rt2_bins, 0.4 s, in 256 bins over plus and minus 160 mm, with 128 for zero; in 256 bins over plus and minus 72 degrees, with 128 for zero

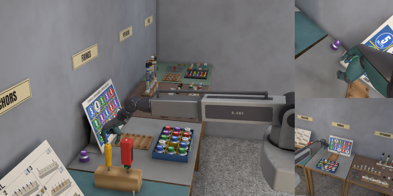R 827 -21 890, 0 0 -100, 100 8 0, 36, tips 15 22 122, 24 73 123, 6 73 123, -9 31 79, -18 32 71. Base. Camera 260 1201 1639, 28 -89 -36, -96 -29 -1

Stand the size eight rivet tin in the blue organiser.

0 185 171 128 128 128 127 156 128 128 128 128 128 128 128 128 128 128 128 128 128 128 128 128 128 128
